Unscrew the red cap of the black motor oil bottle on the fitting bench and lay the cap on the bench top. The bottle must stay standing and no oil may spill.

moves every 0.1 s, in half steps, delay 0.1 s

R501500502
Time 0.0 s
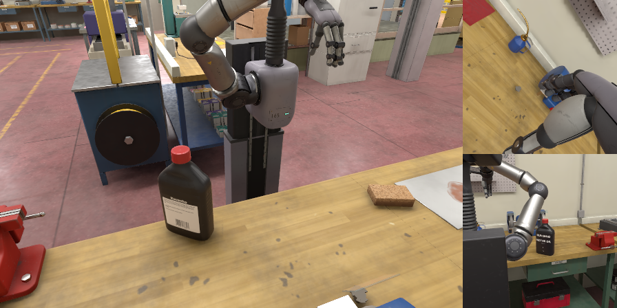C532 R552540415500600500533500406081t513490603i518589604m503590605r489590602e479533449

Rt506503501i500503499m500501500
Rt531522501i501508497m500508499r500503499
R504498502t549548489i503521488m500521494r499511496
Rt542569472i504526481m500528489r497523487
Rt509575461i504523481m500525486r496526483
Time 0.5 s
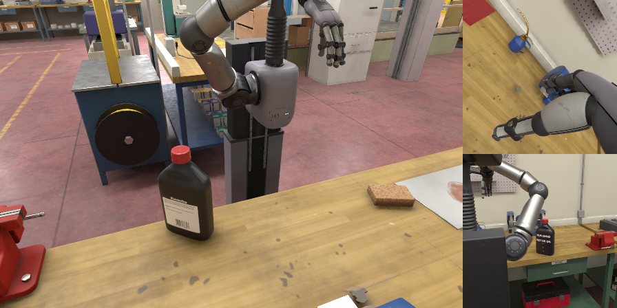C532 R552540415500600500533500406077t543509604i519598601m503599604r489594601e479533449

Rt489553469m500518487
Rt482528484i501506493m501510491
Rt488510495m501506495r499504496
Rt493505498
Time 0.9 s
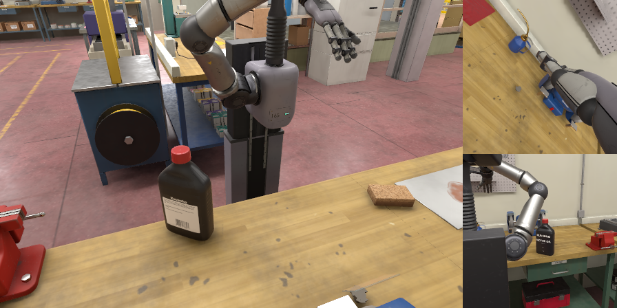C532 R552540415500600500533500406028t554582565i522618585m503626588r485619585e479533449

R496502498498504501500i500503497m500501499
R487506492497512500500t497501500
R467512481493528500500t499501499m500500499
R445518467489546498500i500501499
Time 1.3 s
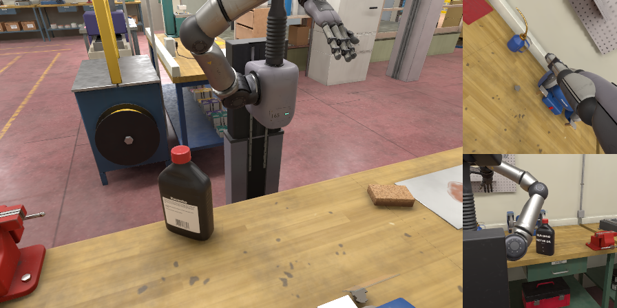C532 R551541415500600499529499404025t547587563i522620583m504629586r485622582e478533449

R426524457484560499500i500501499
R414526450483568500500
R406530449483572500500i500501499
R403530448482574503500m500500501
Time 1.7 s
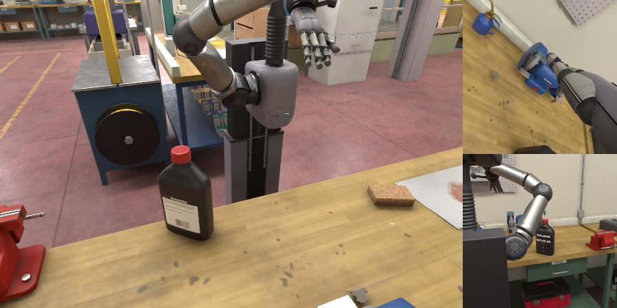C532 R541544408500600492501492400025t547587562i522621582m504629585r485622582e473535451

R400530448482574505500
R398528449483574507500
R398528449484572509500
R399528454485570510500m500500499
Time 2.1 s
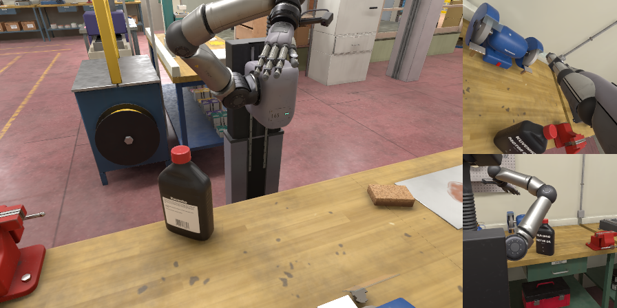C532 R524549399493598484460482410025t547587562i522621581m504629586r485622582e469536452

R412524462488560511500
R434516473491546509500m500500499
R461510486495528506500
R481504494
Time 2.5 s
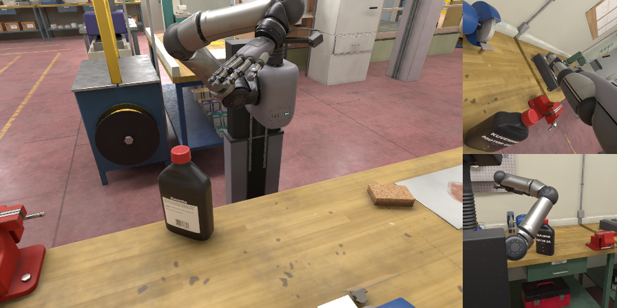C532 R507554391481596481431473433025t547587562i522621581m504629585r485622582e468538451

hold
hold
hold
R504498502
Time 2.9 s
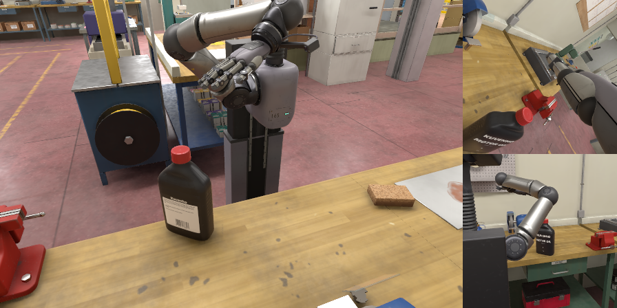C532 R505554391479596481429472435025t547587562i522621581m504629585r485622582e468538451

hold
hold
R504498502
R507496503
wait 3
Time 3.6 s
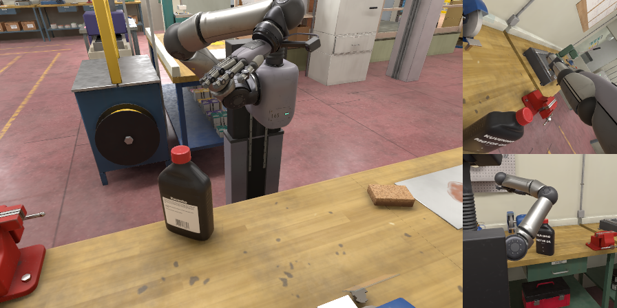C532 R506554391479596481429472435025t547587562i522621581m504629585r485622582e468538451

hold
R493506497498506501500
R481516494497514502500e499496506
R460532484495528506500e502494506
R442544477494540509500e505492504
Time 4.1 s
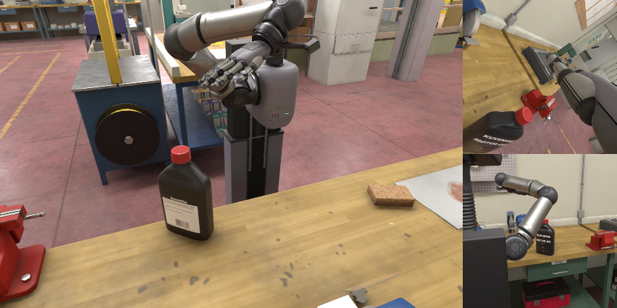C532 R505555390478596481427471438025t547587562i522621581m504629585r485622582e468538451

R426558471494552512500e510496498
R417564468493558515500e518496490
R411568467494560516500e523498484
R411568470494560516500e529502475
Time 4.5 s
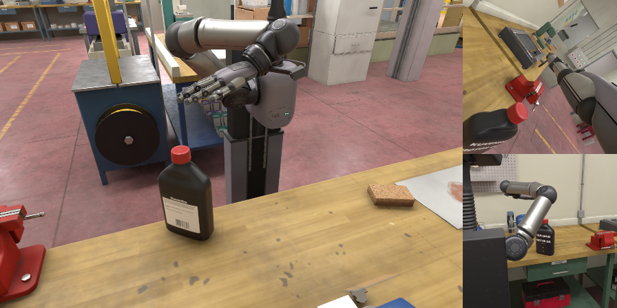C532 R493563386469594485415465459025t547587562i522621581m504629585r485622582e470537451

R414566472495558518500e533506470
R420560476496556515500e534512464
R437548483498544514500e529512468
R456534489499532508500e522512475
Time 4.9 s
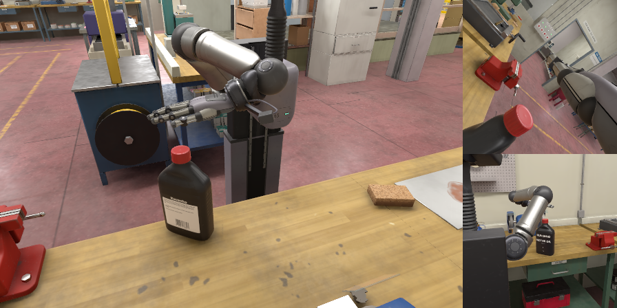C532 R476576380456590497411456494025t547587562i522621581m504629585r485622582e476538445

R475518496499518506500
R490506500
hold
hold
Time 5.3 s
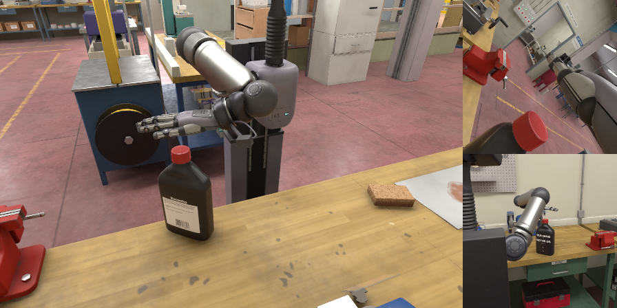C532 R472579379453588502412453504025t547587562i522621581m504629585r485622582e477539443

hold
hold
R501498502
R500500500
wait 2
R501498502
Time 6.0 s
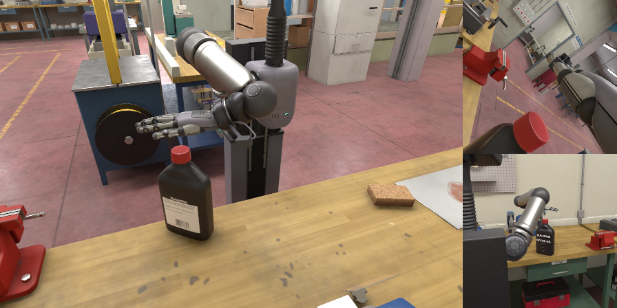C532 R472579379453588502412453504025t547587562i522621581m504629585r485622582e477539443

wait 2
R497506502
R491518501e498498501
R482540503e504496502
R477554502e513492501
R480560502e517492500
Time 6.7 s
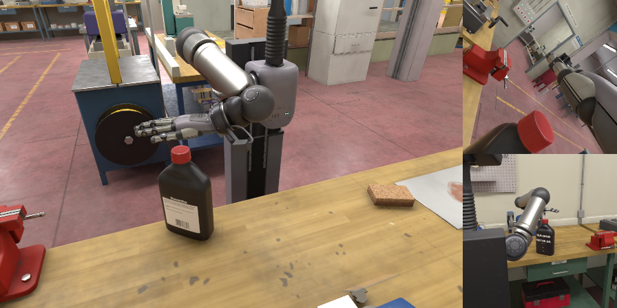C532 R470582379453588502412453504025t547587562i522621581m504629585r485622582e477539443

R487556502e521494495
R494546502e520496493
R500534503e518498495
R500526503e517498496
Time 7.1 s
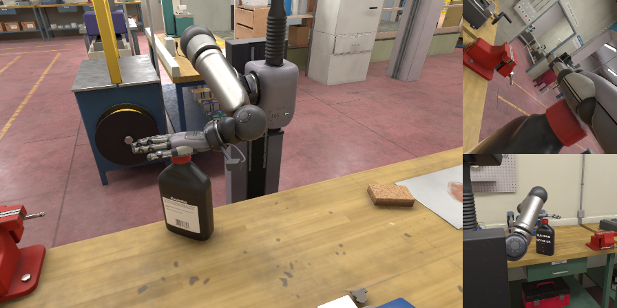C532 R467592379453588502412453504025t547587562i522621581m504629585r485622582e481538443

R500522503e514500495
R498522501e510502493
R498524501
R497526500
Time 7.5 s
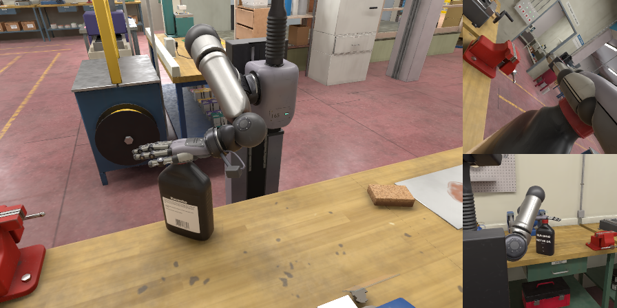C532 R467595379453588501412453504025t547587562i522621581m504629585r485622582e483537442

R496528501
R496528501
Rt499500500
hold
hold
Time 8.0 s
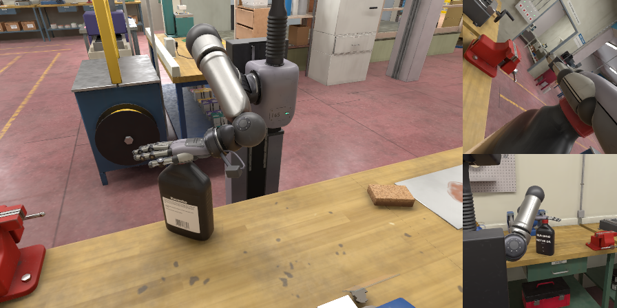C532 R467595379454589502411454504025t547587562i522621581m504629585r485622582e483538442

R496528498501494502500
R498530497502488503500t499500500
R499530496502476503500t500500501
R501528494501466504500t501500501
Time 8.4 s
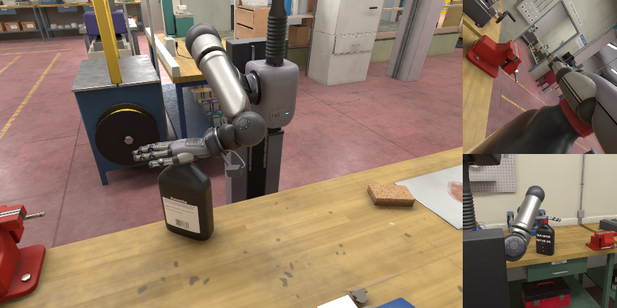C532 R467595379454589500411454502025t546587562i522621581m504629585r485622582e483537442

R501528492500458503500
R504528492500454503500t499500500
R506528491501450502500
R506528491502448503500
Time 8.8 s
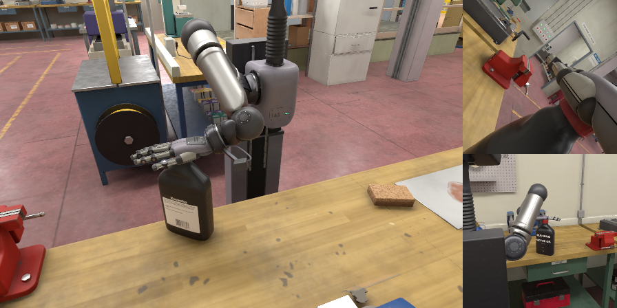C532 R468595378455589489413454482025t547587563i522621581m504629585r485622582e478534448

R509528491502446503500t499501500
R509528491501444504500
R509528491500440503500
R511528492500438503500t500500499e461496545
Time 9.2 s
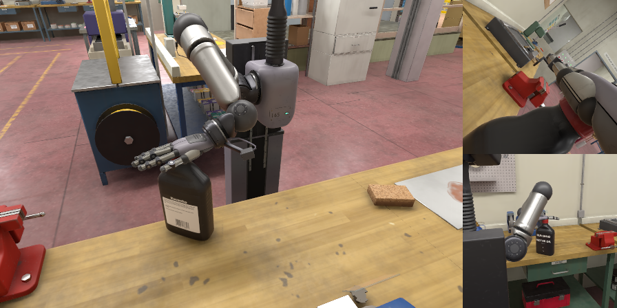C532 R470595376459588478421453460025t546587563i522621581m504629585r485622582e473533454

R511528492501444502500e531460544
R510526493501452502500e582442537
R508526494501462502500t499501500e607440527
R508524494501466502500t501500500e594458519
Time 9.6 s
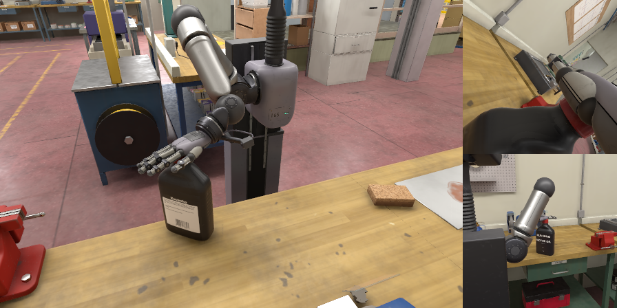C532 R472595376467588465438452437025t546587562i522621581m504629585r485622582e475527462

R508522494501464502500t499500500e581470514
R509518496501456502500t501500500e572478513
R513516498501448502500e562484512
R514514500501442502500e546490509
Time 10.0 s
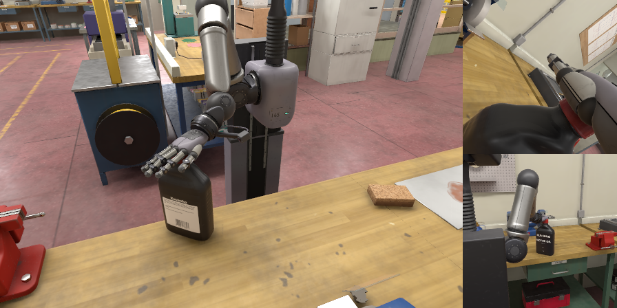C532 R474595375476588458456452425025t546588562i522621581m504629585r485622582e493519468

R514514502503444500500t500500501e525496504
R513512505503446500500e510498500
R513510505503446500500t500499501e498500494
R515510507503440500500t497501500e486504490
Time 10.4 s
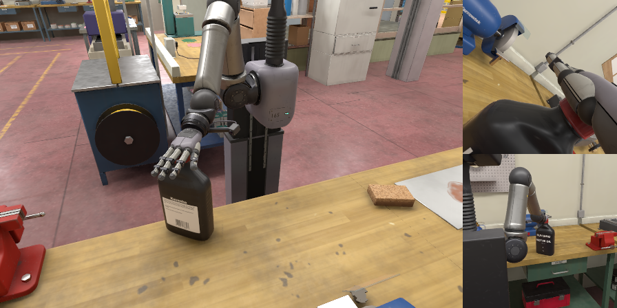C532 R475595375488587453478452415025t548587562i522621581m504629585r485622582e496519469

R515510507503436500500e472506488
R516510509503428500500t496502500e460512484
R517508510503422500500t500500499e464516469
R516510513503418500500t501499500e472522453
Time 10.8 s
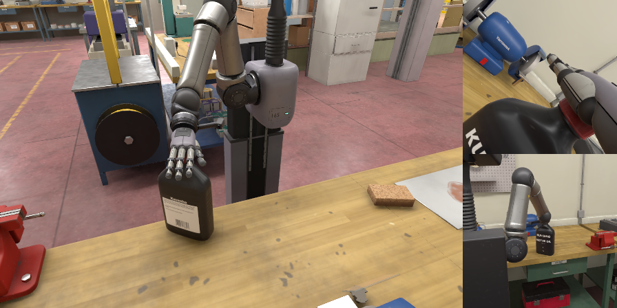C532 R478595377504588452508452413024t545588563i522621581m504629585r485622582e492519469

R514510517503414500500t499500500e466528448
R514510520503414500500t499500500
R511510519503414500500t496501500
R507510520503414500500t500499500
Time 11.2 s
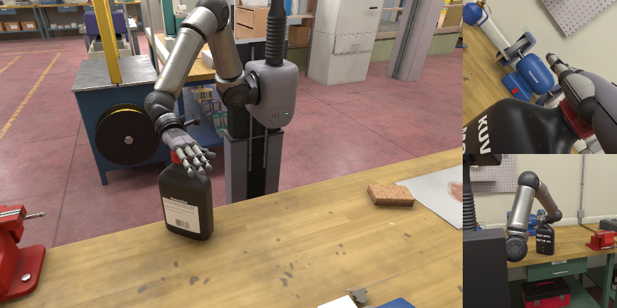C532 R480595379524588459547452426025t546587563i522621581m504629585r485622582e487523462

R505510518503414500500t501499500
R504510519503416500500t504499500
R503510518503420500500t501500500
R500510514502432499500t502500500
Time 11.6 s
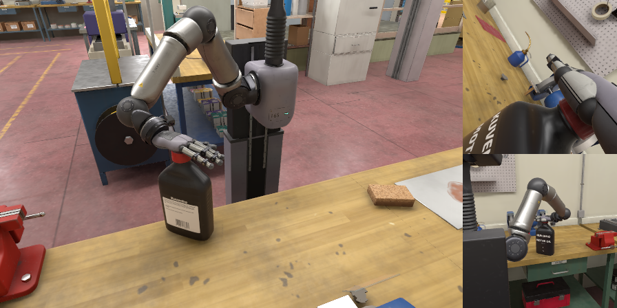C532 R481595383540588475576453456026t547587563i522621581m504629585r485622582e479530454

R501510512502448499500t499501500
R500502507502468499500t501500500
R502490503t498501500
R503480500t499501500
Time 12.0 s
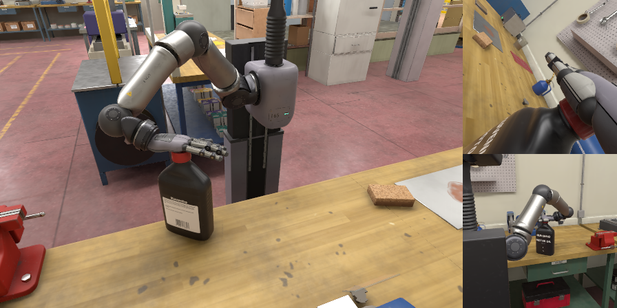C532 R480594385546588490587453482026t549587563i522621581m504629585r485622582e475537447

R504472499500498500500t497501500e497494510
R506464498500518500500
R505460494500542500500t499500500
R506466488500570500500t501500500
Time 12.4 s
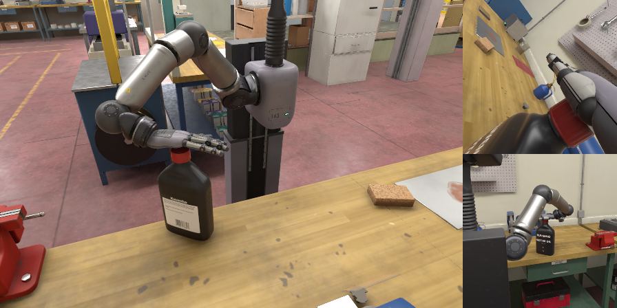C532 R481590385546588489586453479025t546588563i522621581m504629585r485622582e476533450

R507476483500590500500
R503488481500604500500
R498496480498608501500e578444570
R493500480498610501500e585454565
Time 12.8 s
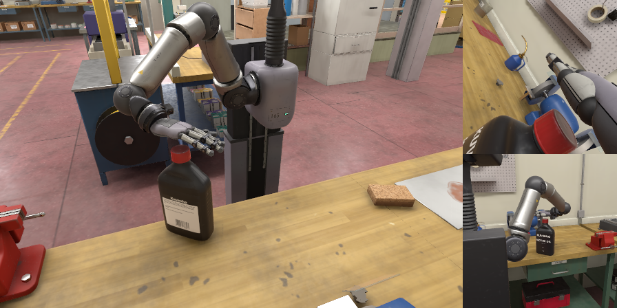C532 R481587381537588471569453446025t547587563i522621581m504629585r485622582e484525459

R490500482500610500500e596466553
R487500485503610500500
R485498489504610502500
R485492496513606501500
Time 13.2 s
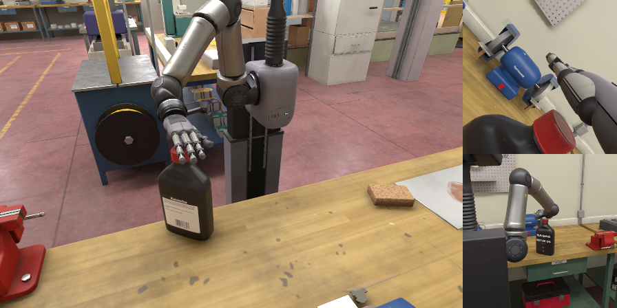C532 R478586377509588454517453413025t547587563i522621581m504629585r485622582e505518469

R485482503520602498500
R485472506519586496500
R489474508515560497500e498492528
R494480509512536496500e491494519
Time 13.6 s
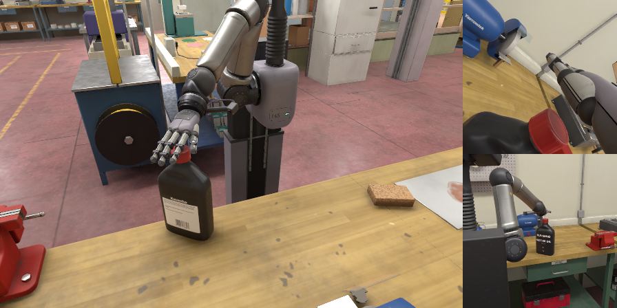C532 R475585377489592463472461412025t547587563i522621581m504629585r485622582e515519473

R500488507511524495500e496498508
R505490507513518494500e506500501
R506490505511518492500e509502499
R502488506510518493500e510502498
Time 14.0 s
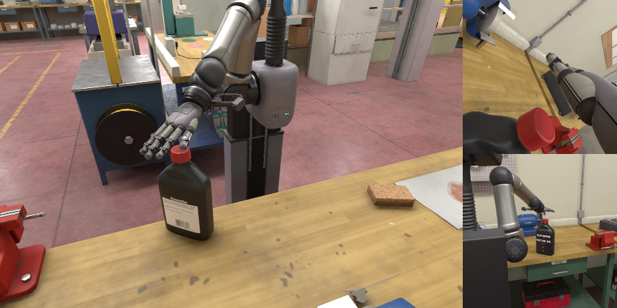C532 R474582379485595472453468417025t547587563i522621581m504629585r485622582e515518475

R499488506508520494500e509504496
R499488506507520495500e509502496
R501488504507520495500e508502494
R500482507511530492500e510504490
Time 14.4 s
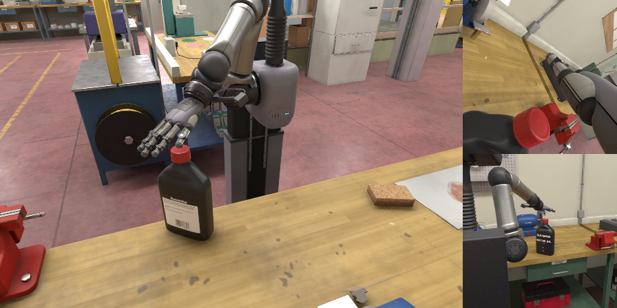C532 R474580380485596478445474421025t547587563i522621581m504629585r485622582e516518474

R499468513519554482500e513510476
R499458516523576474500e516516457
R499456513523588470500e517524441
R501466509516584474500e514526436
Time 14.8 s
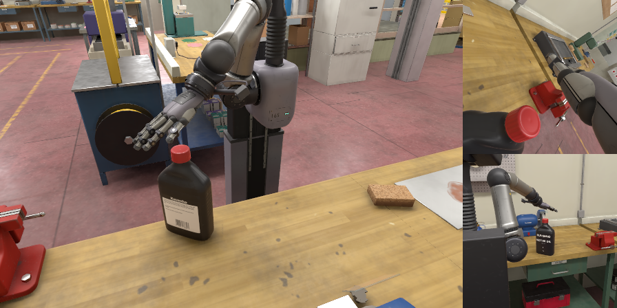C532 R473575382491599493420489442025t547587563i522621581m504629585r485622582e519520469

R501478504510566483500
R502488503504544492500
R501494504502524499500
R502498503
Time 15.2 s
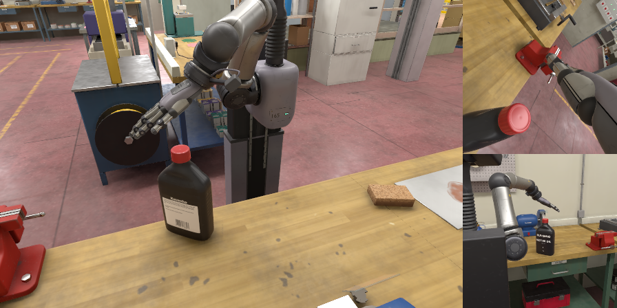C532 R474572382500600500404500472025t547587563i522621581m504629585r485622582e520523462

hold
R501498502500500500500
hold
hold
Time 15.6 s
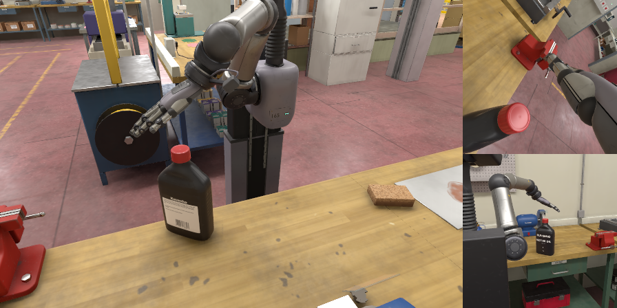C532 R474572383500600500403500477025t547587563i522621581m504629585r485622582e521524461

Rt508495503i500497504m500499502r500499500
Rt519475515i499488512m500490509r501483513
Rt513450531i498478519m501476517r503445517
Rt487429538i498477516m501470516r506420491
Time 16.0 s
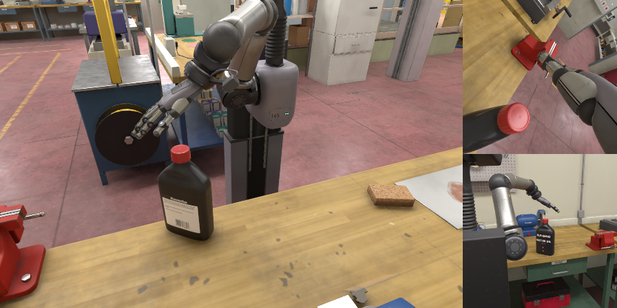C532 R474572383500600500403500476035t563566576i521610593m504618595r486600597e520524461

Rt455426528i499480512m501474511r506434462
Rt453448513m501483505r505467460
Rt471471500m500491501
Rm500496500r500499494
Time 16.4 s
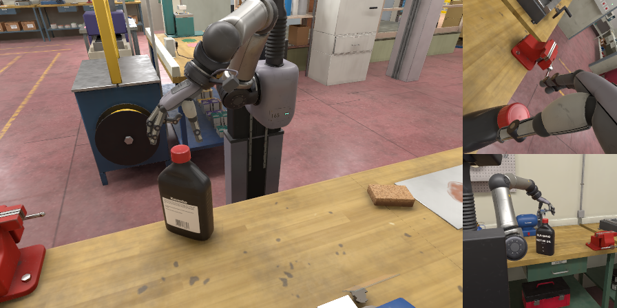C532 R474572383500600500403500476081t519495605i520590604m505591605r492534560e520524461

Rt494495499r500500496
hold
hold
R501500502t498502501i500498501m500499500
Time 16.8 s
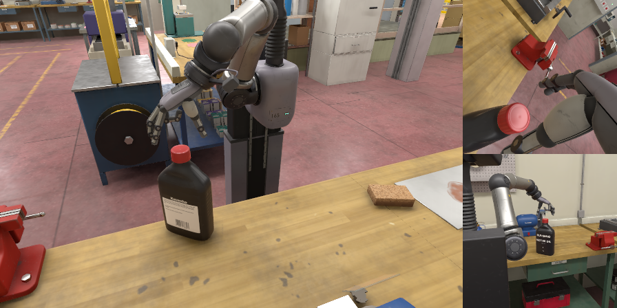C532 R474572383500600500403500476081t514490603i520590604m505590605r492534556e520524461

R501506502t499510501i500487501m500491500
R501514502t499513501i500485501m500488500
R501526502t500513500i500488500m500488500
R501536502t500503500i500501500m500498500r500500499
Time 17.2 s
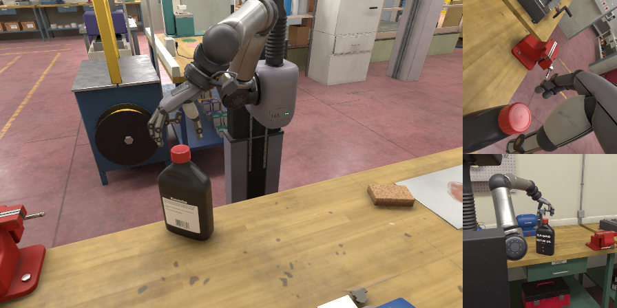C532 R473574383500600500403500476062t513502605i520575605m505578605r492534556e521524461

R501538502t501514500i499494500m500492500r500500498
R501534502t500504500i500499500m500499500r499500500
R503522500t500516499i499492500m500493500r500500499
R504514502t499496500i500501500m500499500r500500501
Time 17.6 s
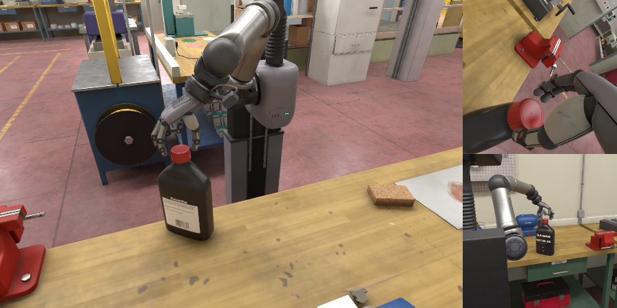C532 R473580383500600500403500476049t513512605i520572606m505574605r492534555e522525460

Rt500494500i500501500
Rt500491500
Rt500496500
R501498502
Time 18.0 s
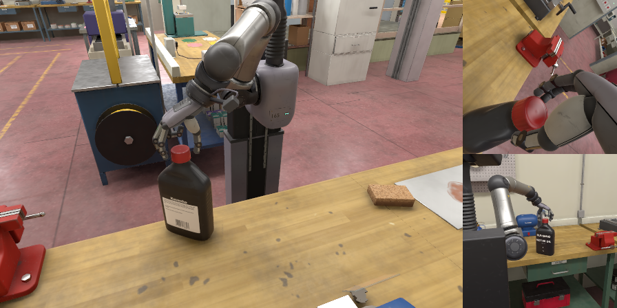C532 R473581383500600500403500476055t512505605i520573606m505573605r492534556e522525460

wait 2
Rt500507500i500493500m500492500
Rt500511500i500489500m500489500
Rm500495500
Rt500504500m500495500
Rt500499500i500498500m500499500
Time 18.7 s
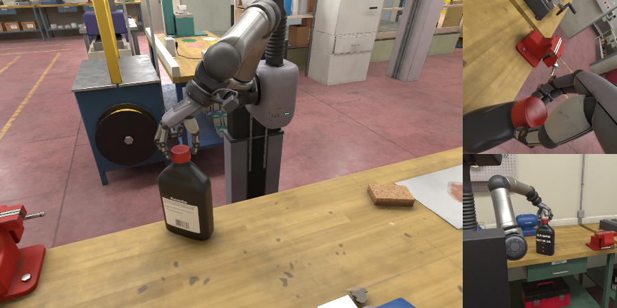C532 R473581383500600500403500476038t513514605i520564606m505565605r492534556e522525460

Rt500504499i500497499m500497499r500500499
Rt501508499i500495499m500496499r500500497
hold
Rt500509498i500494499m500495499
Rr500500498
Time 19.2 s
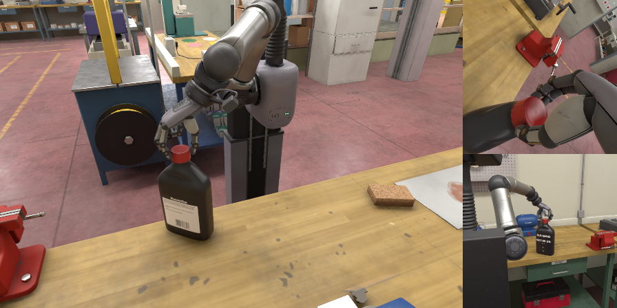C532 R473581383500600500403500477035t513515604i520563605m505564605r492534552e522525460

Rt500508499i499494499r500500498
Rr500500498
hold
Rr500500498
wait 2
R502498503500494500500r500501498
R502498503500488500500
